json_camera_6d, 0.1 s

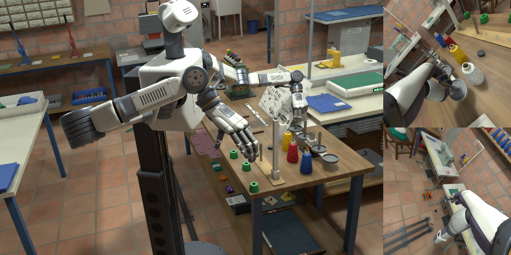R 120 61 989, 9 90 43, 82 18 -54, 96, tips 15 -12 123, 21 106 124, 4 106 125, -13 107 122, -28 104 102. L 562 -45 1930, 11 89 44, 1 -44 90, 0, tips 19 -39 124, 24 -58 125, 6 -50 123, -10 -43 56, -22 -42 51. Base. Camera 976, -10 -89 -44
{"right": {"position": [0.120, 0.061, 0.989], "rotation": [0.564, -0.407, 0.718, 0.820, 0.177, -0.544], "gripper": 0.096, "thumb": [0.015, -0.012, 0.123], "index": [0.021, 0.106, 0.124], "middle": [0.004, 0.106, 0.125], "ring": [-0.013, 0.107, 0.122], "little": [-0.028, 0.104, 0.102]}, "left": {"position": [0.562, -0.045, 1.930], "rotation": [-0.994, 0.088, 0.059, 0.013, -0.445, 0.896], "gripper": 0.000, "thumb": [0.019, -0.039, 0.124], "index": [0.024, -0.058, 0.125], "middle": [0.006, -0.050, 0.123], "ring": [-0.010, -0.043, 0.056], "little": [-0.022, -0.042, 0.051]}, "base": [0.000, 0.000, 0.000]}

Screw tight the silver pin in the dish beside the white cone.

{"right": {"position": [0.120, 0.062, 0.989], "rotation": [0.564, -0.408, 0.718, 0.820, 0.177, -0.544], "gripper": 0.096, "thumb": [0.015, -0.012, 0.123], "index": [0.021, 0.106, 0.124], "middle": [0.004, 0.106, 0.125], "ring": [-0.013, 0.107, 0.122], "little": [-0.028, 0.104, 0.102]}, "left": {"position": [0.561, -0.044, 1.927], "rotation": [-0.995, 0.094, 0.037, -0.008, -0.444, 0.896], "gripper": 0.000, "thumb": [0.019, -0.039, 0.123], "index": [0.024, -0.058, 0.125], "middle": [0.006, -0.051, 0.123], "ring": [-0.010, -0.043, 0.056], "little": [-0.021, -0.042, 0.051]}, "base": [0.000, 0.000, 0.000]}
